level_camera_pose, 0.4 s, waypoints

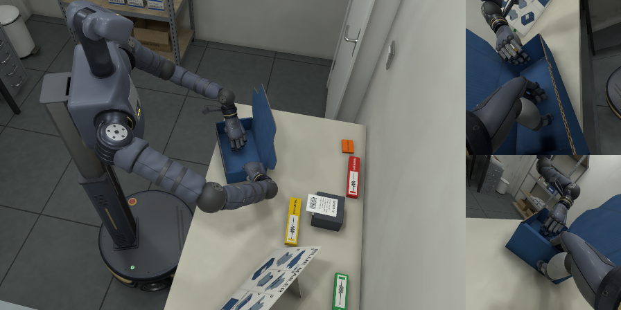R 75 1400 905, -10 94 32, -29 -34 89, 4, tips 16 40 122, 21 59 125, 4 58 124, -12 60 120, -28 60 109. L 9 1420 1084, 0 100 0, -36 0 93, 33, tips 16 -22 124, 21 -69 125, 4 -71 125, -13 -72 121, -28 -74 109. Base. Camera 1437, 1 81 59, 100 -1 0
R519850476490594532471466589004t500500500i500500500m500500500r500500500l500500500 L502855521500600500464500593033t500500500i500500500m500500500r500500500l500500500 B500500500

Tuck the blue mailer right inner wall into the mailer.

R519850476490594533471466589000t503529486i498478490m501492496r500498500l501497499 L502858522500600500464500593041t498506501i500496501m500500501
